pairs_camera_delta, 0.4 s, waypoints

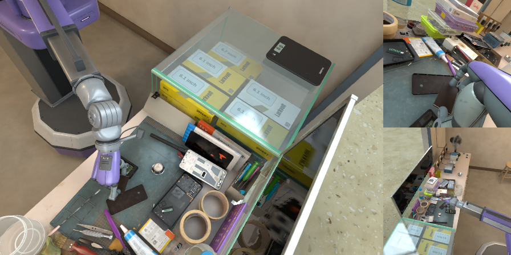R -213 170 691, 4 54 84, -13 83 -54, 21, tips 16 19 106, 17 77 105, 7 32 70, -8 28 64, -17 31 57. Camera 1498, 13 -49 -86

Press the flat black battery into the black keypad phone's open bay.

position x=-1 y=-29 z=+9 rotation rx=+4.6 ry=-15.5 rz=-28.0 grip=-15 thumb thumb_x=+1 thumb_y=+5 thumb_z=-1 index index_x=+1 index_y=-7 index_z=-2 middle middle_x=+0 middle_y=+0 middle_z=+0 ring ring_x=+0 ring_y=+0 ring_z=-2 little little_x=+0 little_y=+0 little_z=+1
